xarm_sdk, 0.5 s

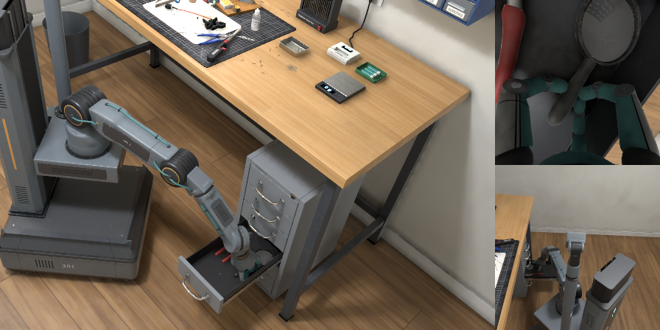R 690 -268 229, 29 15 -95, 69 -71 10, 14, tips 0 -24 132, 4 8 130, -8 8 129. Camera 480 -1410 1912, 8 71 -70, 99 2 13
arm.set_servo_cartesian([689.9, -268.0, 229.5, 173.9, -18.1, 46.1])
arm.set_gripper_position(83)
arm.move_thumb(0.0, -23.7, 131.6)
arm.move_index(4.4, 8.3, 130.3)
arm.move_middle(-8.3, 8.1, 129.5)

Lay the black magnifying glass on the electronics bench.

arm.set_servo_cartesian([677.8, -280.0, 264.5, 174.0, -19.0, 46.1])
arm.set_gripper_position(0)
arm.move_thumb(0.0, -10.9, 124.9)
arm.move_index(1.5, -6.9, 123.4)
arm.move_middle(-4.2, 0.0, 124.4)
